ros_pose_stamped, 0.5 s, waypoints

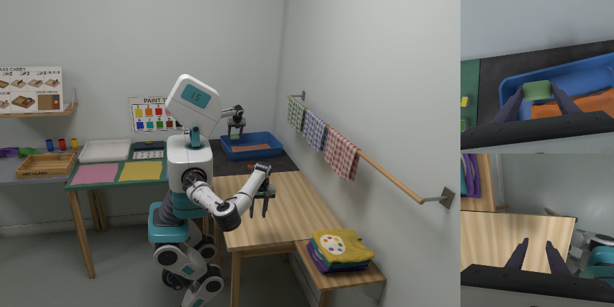R 330 -271 132, 1 14 -99, -100 9 0, 47. L 425 744 100, 0 42 -91, 100 1 0, 75. Base. Camera -34 -1416 1024, 18 88 -44, 98 -18 2
right_pose: {position: {x: 0.3299, y: -0.2712, z: 0.1318}, orientation: {x: -0.673, y: 0.737, z: 0.046, w: 0.051}}
right_gripper: {position: 0.0468}
left_pose: {position: {x: 0.4251, y: 0.7442, z: 0.1002}, orientation: {x: -0.687, y: -0.693, z: -0.154, w: 0.153}}
left_gripper: {position: 0.0746}
base: {forward: 0.0000, left: 0.0000, turn_left: 0.000}

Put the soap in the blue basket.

right_pose: {position: {x: 0.3298, y: -0.2714, z: 0.1320}, orientation: {x: -0.673, y: 0.737, z: 0.046, w: 0.051}}
left_pose: {position: {x: 0.4524, y: 0.7449, z: 0.0714}, orientation: {x: -0.655, y: -0.723, z: -0.149, w: 0.159}}
left_gripper: {position: 0.0706}
